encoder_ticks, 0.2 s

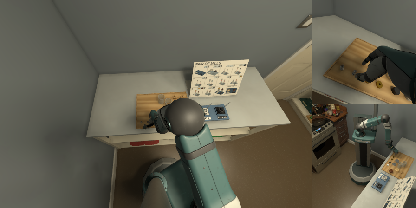R joints -85 54 118 -33 31, 73 521 70, -30 16 -94, 49 87 0, 20, tips 15 23 125, 15 71 126, 6 44 74. Torso joints 772. Base. Head 62 62. Camera -30 230 885, 22 42 -88, 88 -47 0
1078,2658,3394,1672,2405,20,15,23,125,15,71,126,6,44,74,772,0,0,2048,2754,2753

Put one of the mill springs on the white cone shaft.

1067,2679,3377,1668,2404,16,15,26,125,15,67,126,6,44,74,772,0,0,2048,2753,2753
